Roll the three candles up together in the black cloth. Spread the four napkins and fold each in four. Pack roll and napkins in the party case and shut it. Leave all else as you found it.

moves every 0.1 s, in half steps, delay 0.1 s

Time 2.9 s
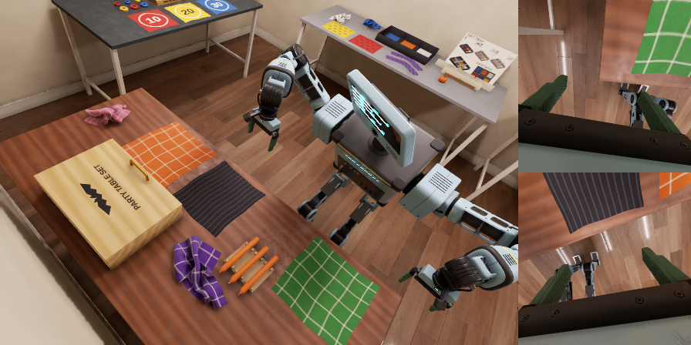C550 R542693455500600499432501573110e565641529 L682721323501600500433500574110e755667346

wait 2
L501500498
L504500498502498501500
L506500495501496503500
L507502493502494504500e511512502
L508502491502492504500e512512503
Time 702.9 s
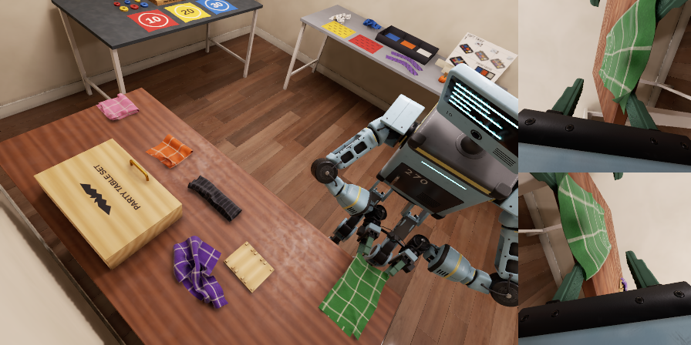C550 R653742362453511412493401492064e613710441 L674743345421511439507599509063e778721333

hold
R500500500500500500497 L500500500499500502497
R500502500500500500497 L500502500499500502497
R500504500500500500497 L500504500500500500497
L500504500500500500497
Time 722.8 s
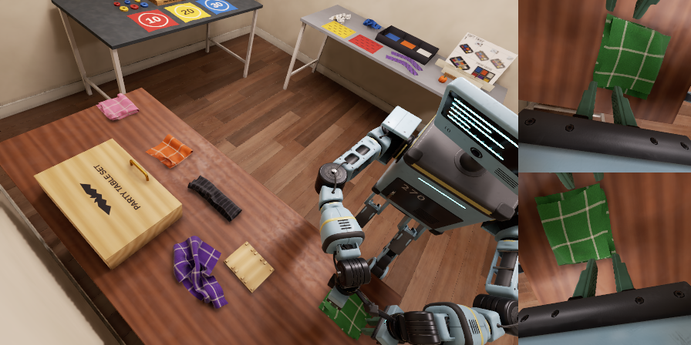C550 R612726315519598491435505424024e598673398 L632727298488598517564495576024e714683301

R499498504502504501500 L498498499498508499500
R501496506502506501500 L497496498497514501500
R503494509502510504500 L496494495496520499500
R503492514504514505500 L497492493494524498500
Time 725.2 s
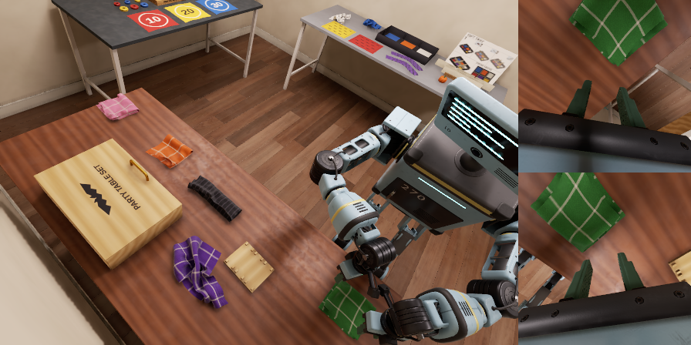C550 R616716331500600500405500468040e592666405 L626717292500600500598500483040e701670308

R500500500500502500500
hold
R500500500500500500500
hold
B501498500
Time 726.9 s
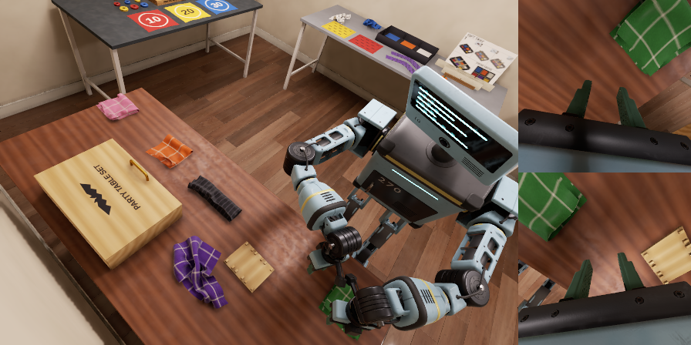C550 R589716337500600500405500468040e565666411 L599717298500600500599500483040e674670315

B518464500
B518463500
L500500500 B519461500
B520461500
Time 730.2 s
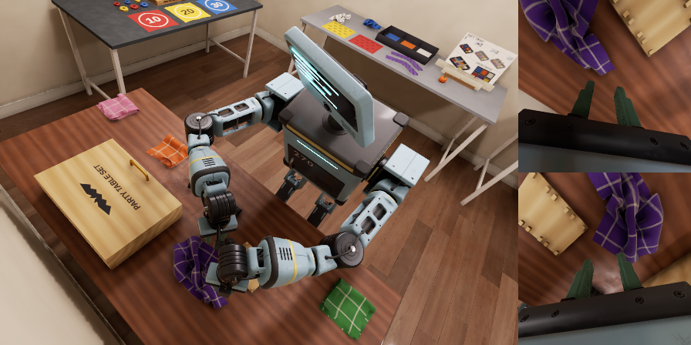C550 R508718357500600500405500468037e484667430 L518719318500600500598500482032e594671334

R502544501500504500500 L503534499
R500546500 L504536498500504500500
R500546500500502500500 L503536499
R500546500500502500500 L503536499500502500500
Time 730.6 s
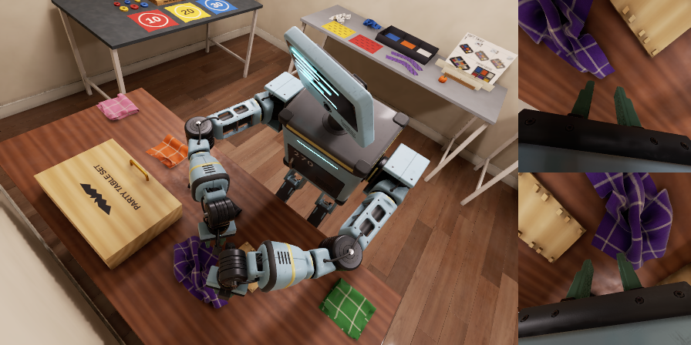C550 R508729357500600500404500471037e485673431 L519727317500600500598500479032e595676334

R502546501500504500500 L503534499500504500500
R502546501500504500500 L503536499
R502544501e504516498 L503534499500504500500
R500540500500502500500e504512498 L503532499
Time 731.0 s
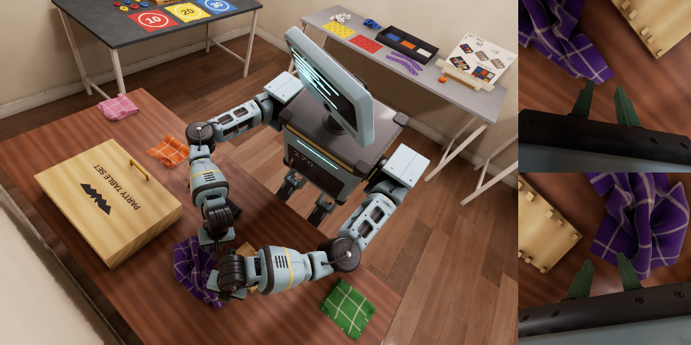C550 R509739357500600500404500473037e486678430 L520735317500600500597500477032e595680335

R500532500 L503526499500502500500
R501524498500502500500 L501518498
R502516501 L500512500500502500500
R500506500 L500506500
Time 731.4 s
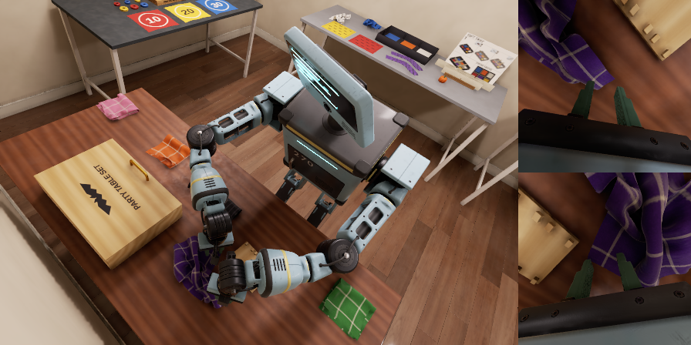C550 R509745357500600500403500474037e487680430 L520740317500600500597500476032e595682335

R500502500
hold
hold
R500500500500500500495 L500502500
L500504500
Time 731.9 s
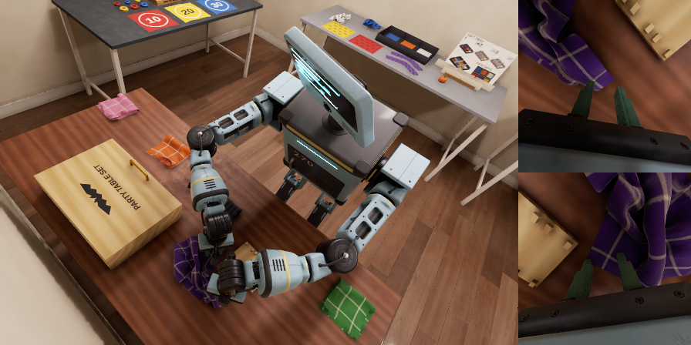C550 R509746357500600500403500474037e487681430 L520740317500600500597500475032e595682335

R501502498 L499508502
R503502499 L499510502
R503502499 L499514502
R504502498 L499516502498500499500
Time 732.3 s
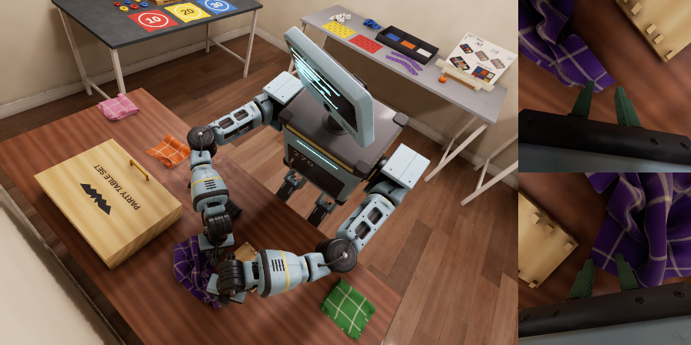C550 R509746356500600500403500474032e487681430 L520742317500600500597500475032e595682336

R504504498 L497518501
R503504499 L497516501
R503504499 L499516502
R503504499 L499516502
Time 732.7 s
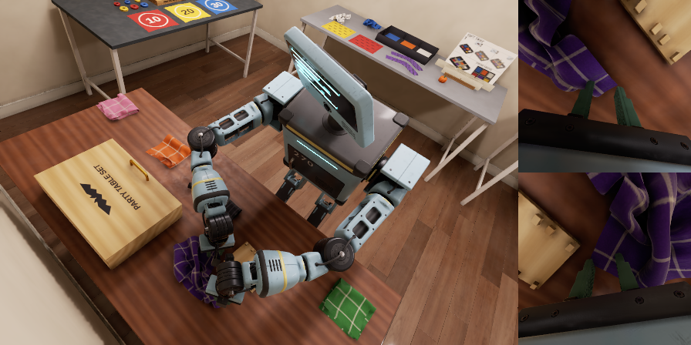C550 R510747356500600500403500474032e487681429 L520746318500600500597500475032e594684338

R500504500 L500516500
R500504500 L500514500
L500510500
L500504500
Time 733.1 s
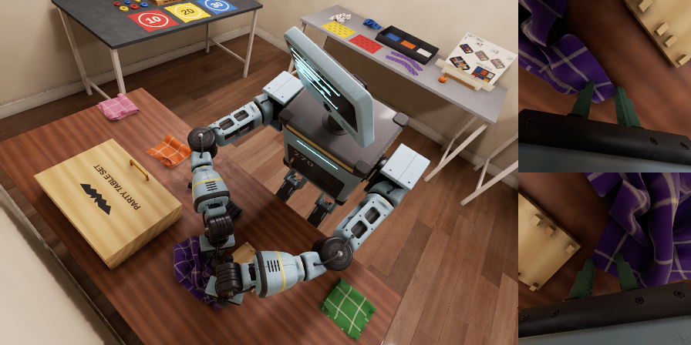C550 R510747356500600500403500474032e487682429 L520749318500600500597499475032e593685338

L500502500
hold
hold
hold
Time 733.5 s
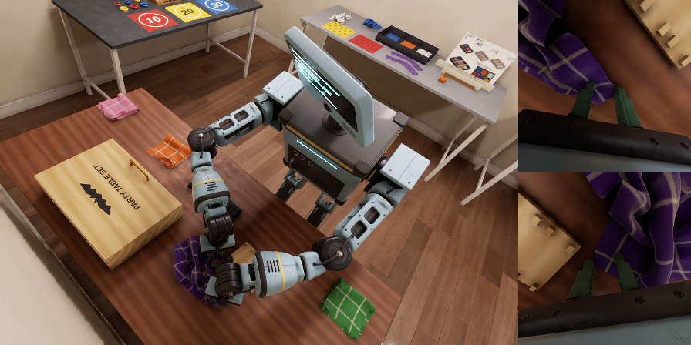C550 R510748356500600500403500474032e487682429 L520749318500600500597500475032e593686339

hold
R500502500
L500502500
R500504500499500502500
L500502500
L500502500
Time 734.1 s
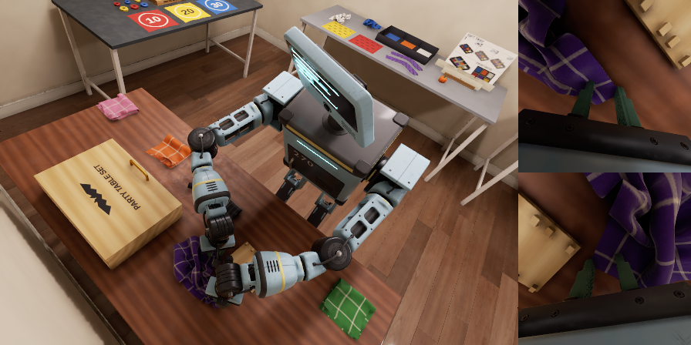C550 R510748356499600500403499474032e487682429 L520750318500600500597500475032e593686339

R498502499
L500504500
R500502500
R500502500
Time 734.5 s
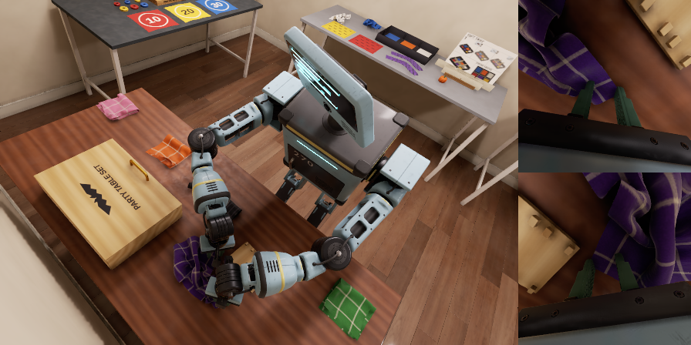C550 R510748356499600500403499474032e488682429 L519750318500600500597500475032e593686339

L500502500
R500502500 L501504498
R500502500
R500502500 L500504500
R500502500 L500506500
R500504500
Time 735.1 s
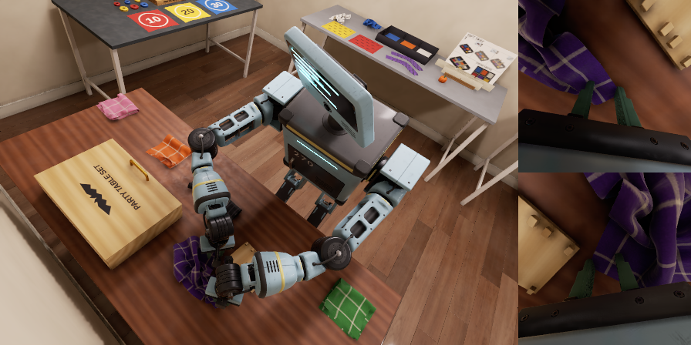C550 R510749356499600500403499474032e488682429 L519750318500600500597500475032e593686339

R500500500 L501500498
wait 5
R500502500 L500502500
R500504500 L500504500
R500506500
R500508500
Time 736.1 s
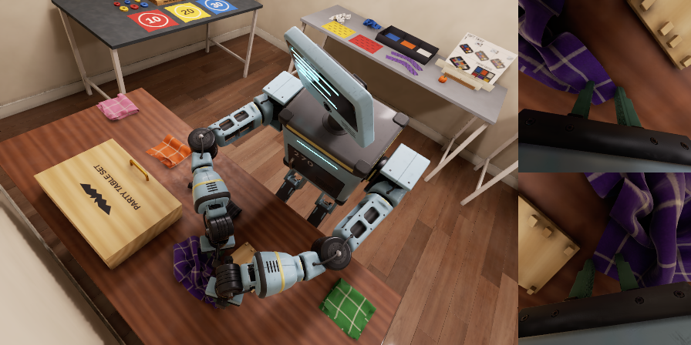C550 R510749356499600500403499474032e488683429 L519750318500600500597500475032e593686339

L500506500
R500506500
hold
hold
R500506500500500500500
L501506498500500500500
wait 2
R500508500501500498500 L500506500502500501500
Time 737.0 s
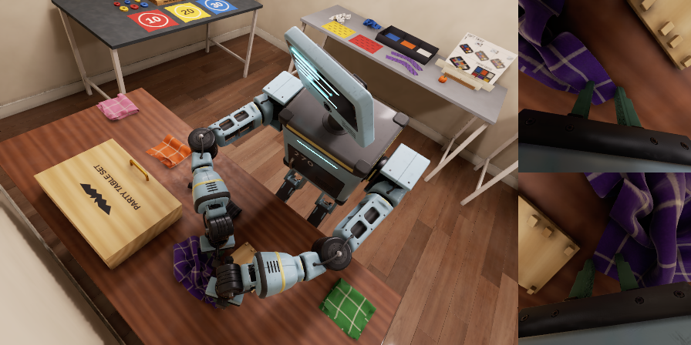C550 R510749356500600500403500474032e488683430 L519750318499600500597500475032e593686339

hold
R500506500
L500506500500500500500
hold
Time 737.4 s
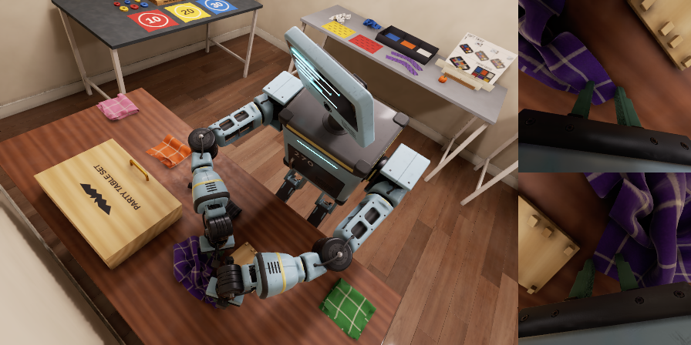C550 R510749356501600500403501474032e488683430 L519751318499600501597502475032e594686338

L500506500499500502500
hold
R500508500
hold
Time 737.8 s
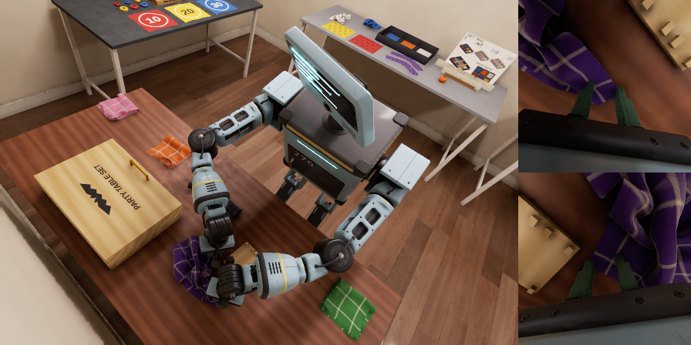C550 R510749356501600500403501474032e488683430 L519751318497600500597503475032e595687338

R500506500 L500508500
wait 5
R500508500501500498500 L500506500
hold
L500508500500500500500
R500506500
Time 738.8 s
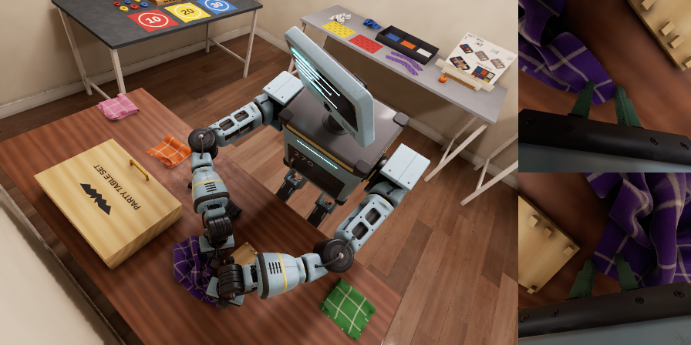C550 R510749356501600500403501475032e488683430 L519751318497600500597503475032e595687338

L500506500
hold
hold
R500506500501500498497 L500506500500500500497
R498508499 L497506501
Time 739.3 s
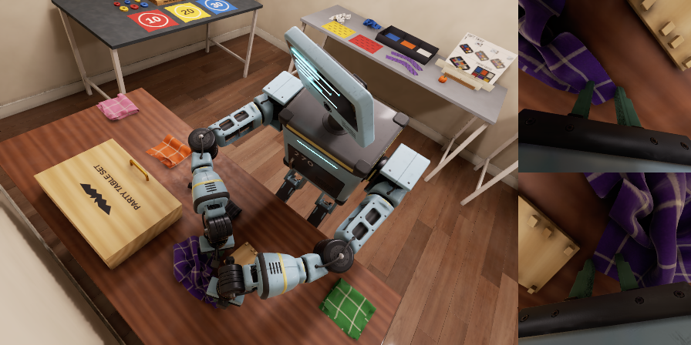C550 R510749356501600500403501475029e488683430 L519751318497600500597503475032e595687337

R498508499500500500497 L496508502501500498497
R497508501 L496508502501500498497
R497508501501500498497 L494506501
R496508499 L494506501500500500497
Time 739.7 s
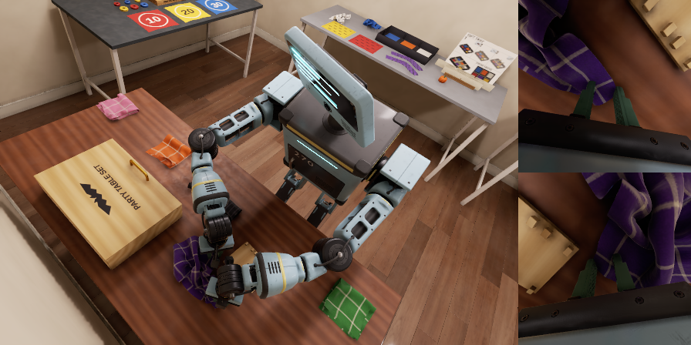C550 R510749356501600500403501475024e488683430 L519751318497600501597503475029e594687338

R496508499500500500497
R494508501 L497506501
R494508501501500498497 L496506502
L496506502500500500497
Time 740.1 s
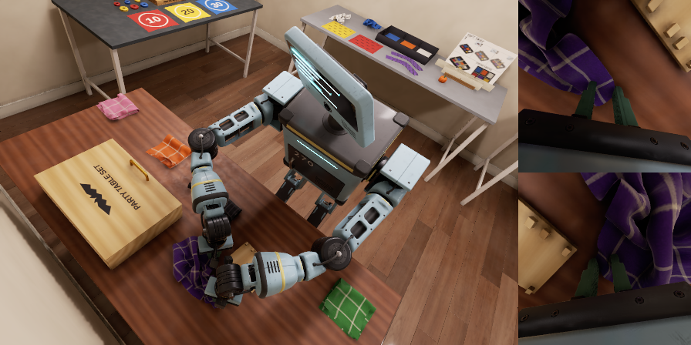C550 R509749356501600500403501475018e488683430 L518751318497600500597503475026e593686339

R496508499502500501497 L494506501
R496508499 L496506499501500498497
R496508499500500500497 L496506502
R494508501 L496506502500500500497
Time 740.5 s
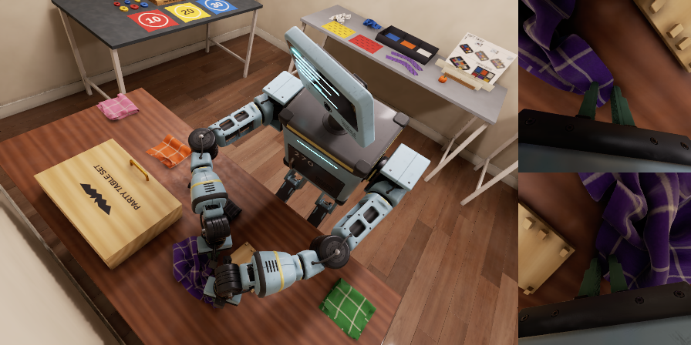C550 R508749355501600500403501475011e488683429 L517751318497600501597503475020e592686340

R494508501501500498497
R494508501 L497506501500500500497
R496508499502500501497 L496506499
L497506501498500499497
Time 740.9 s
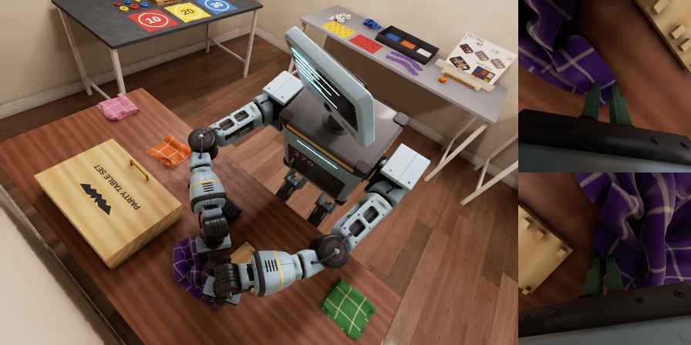C550 R507749355502600500403501474002e488683430 L516751318497600501597503476014e591686341

hold
R499508502 L500508500501500498497
hold
L500508500500500500497
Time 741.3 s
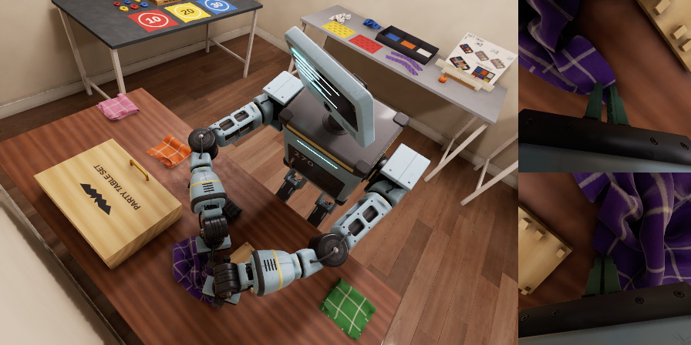C550 R507749355501600500403501474002e488683429 L516751319497600501597503476009e591685341

hold
L500508500500500500497
hold
hold
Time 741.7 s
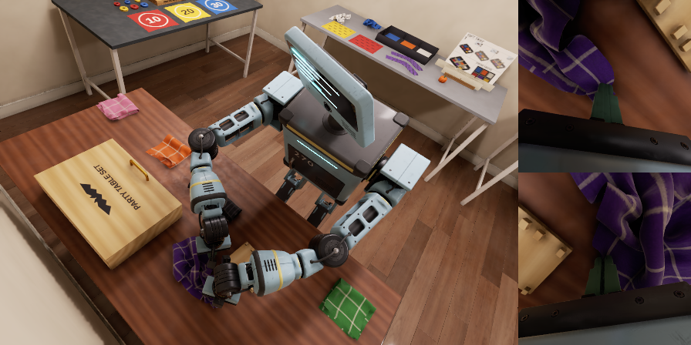C550 R507749355501600500403501474002e488683429 L516751319497600501597503476000e591686341

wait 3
L500502500
L501502498499500497500
L501500498
L503496499499500497500
L504492498499500497500
L502488497499500497500
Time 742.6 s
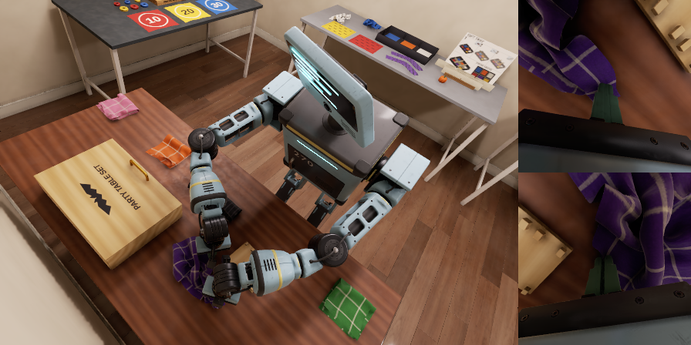C550 R507749355501600500403501474002e488683430 L517750318499600500597501476000e591685341

L501490496499500497500
L499494497
L499498494
L497500493
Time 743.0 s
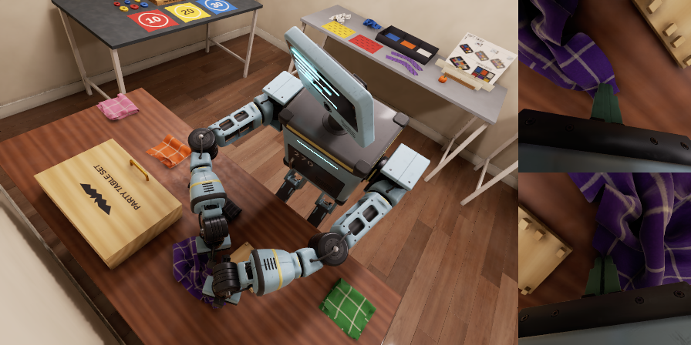C550 R507749355501600500403501474002e488683430 L517748318500600500597500476000e590684341

L497500493
hold
hold
L498502499
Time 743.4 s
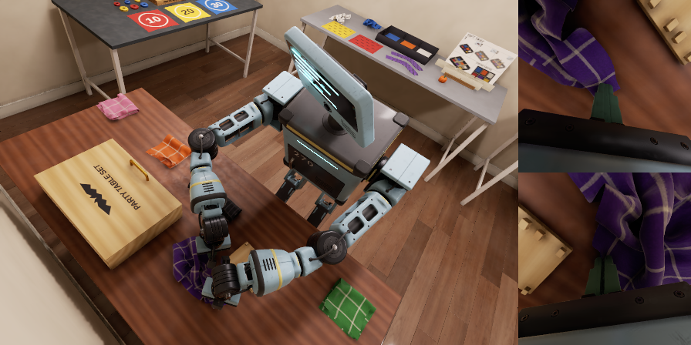C550 R507749355501600500403501474002e488683430 L517748317500600500597500476000e589683342

hold
hold
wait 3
L498502499
hold
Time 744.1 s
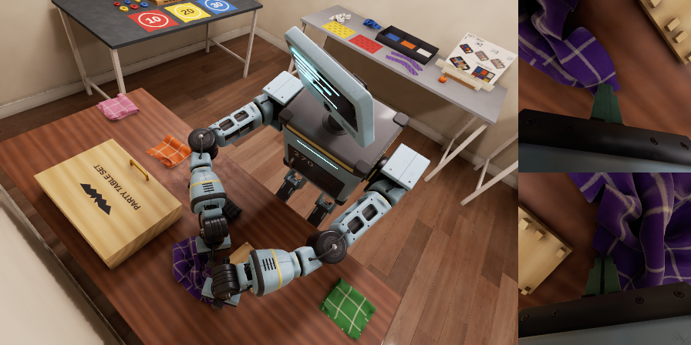C550 R507749355501600500403501474002e488683430 L517748316500600500597500476000e589683342

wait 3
L500502500
L503502499
L505502496
L506504495501502498500
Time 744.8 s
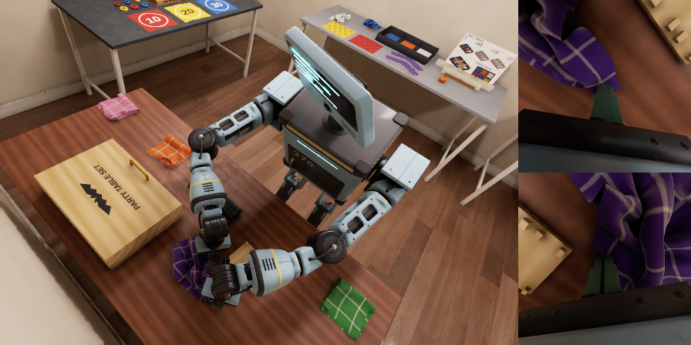C550 R507749355501600500403501474002e488683430 L517748316500600500597500476000e589683342

L508504496
L508504496
L509504494
L507504497
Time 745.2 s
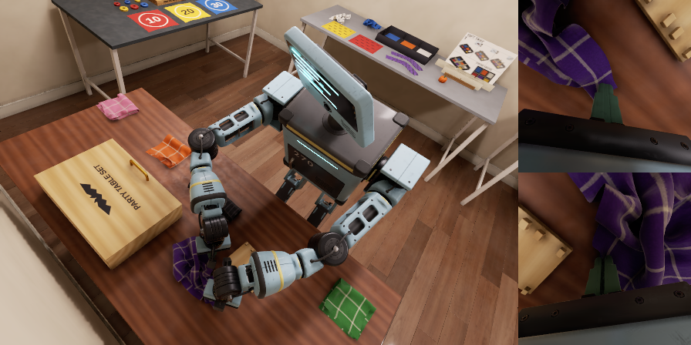C550 R507749355501600500403501474002e488683430 L519749315501600500597500475000e591684340

L506504499
L504504498
hold
hold
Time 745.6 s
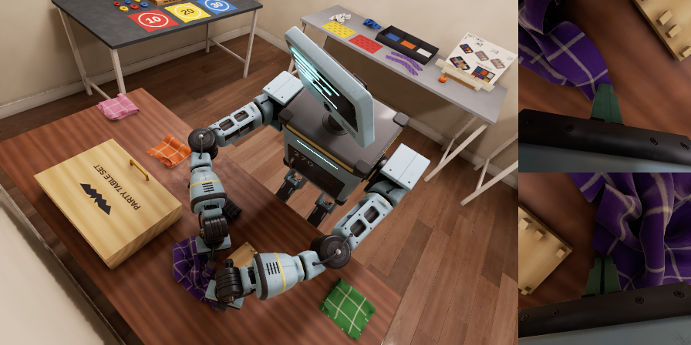C550 R507749355501600500403501474002e488683430 L520749315501600500597500475000e592685339

hold
hold
L500502500
hold
hold
L498504499
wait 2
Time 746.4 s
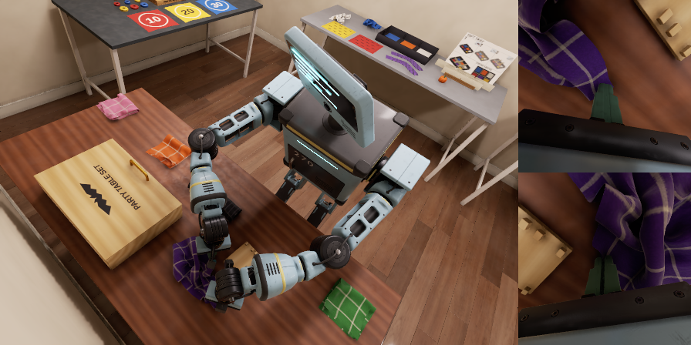C550 R507749355501600500403501474002e488683430 L520750315501600500597500475000e592685340

L500502500
hold
L499504497
hold
L500502500
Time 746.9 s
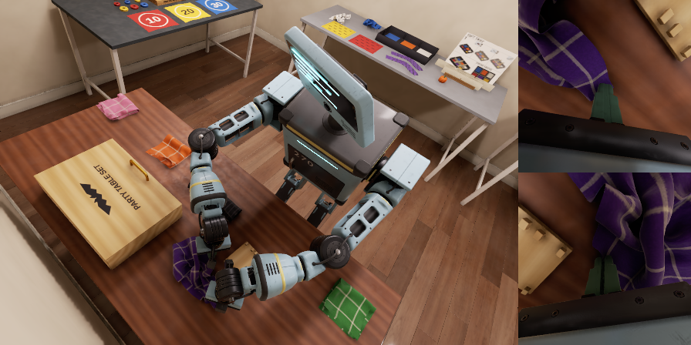C550 R507749355501600500403501474002e488683430 L520751315501600500597499475000e592685340

L500502500
L500504500
hold
L498504499
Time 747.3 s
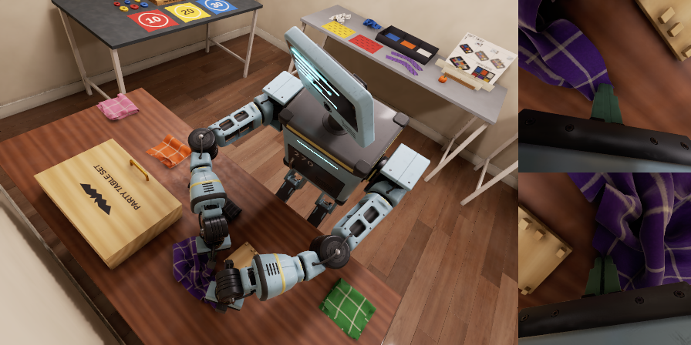C550 R507749355501600500403501474002e488683430 L520751315501600500597500475000e592685340

hold
R498500499500500500500 L500502500
hold
R500502500
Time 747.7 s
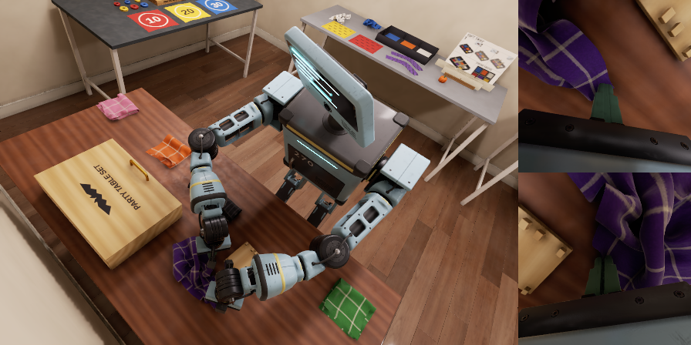C550 R507749355501600500403501474002e488683430 L520751315501600500597500475000e592685340

hold
hold
hold
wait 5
L503502499
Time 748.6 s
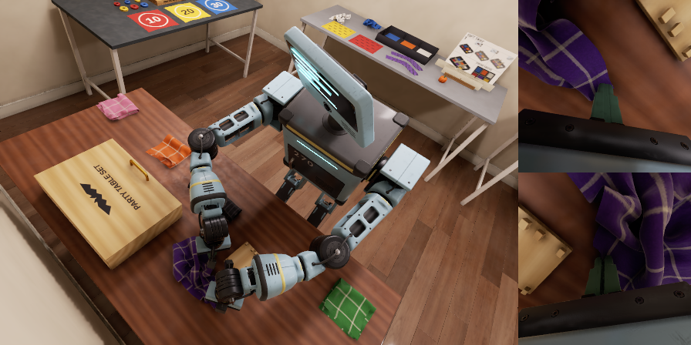C550 R507749355501600500403501474002e488683430 L520751315501600500597500475000e592685340

L507502500
L509502501
L509502501
L509504501
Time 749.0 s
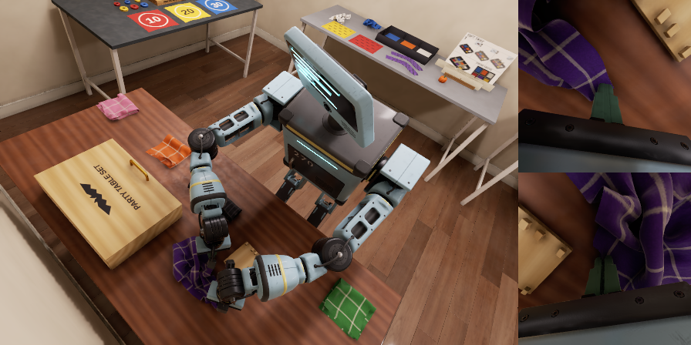C550 R507749355501600500403501474002e488683430 L521751315500600500597500475000e594686338

L509504501
L511502502
L512502501
L509504501
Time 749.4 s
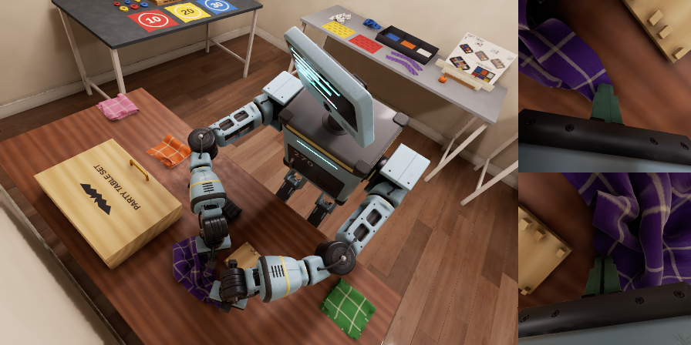C550 R507749355501600500403501474002e488683430 L523751315500600500597500475000e596687336

L509504501
L509502501
L509502501
L509502501
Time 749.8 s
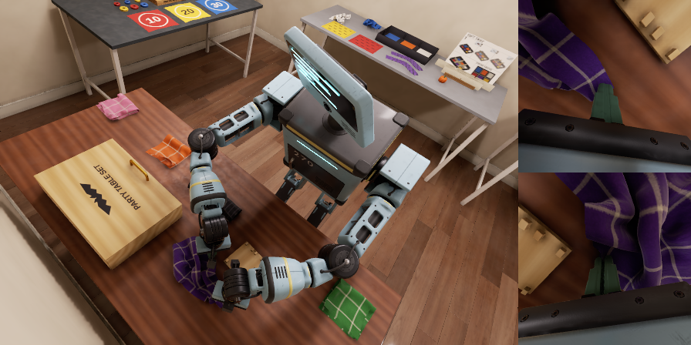C550 R507749355501600500403501474002e488683430 L525751316500600500597500475000e599688334

L511502502
L509502501
L509502501
L509502501
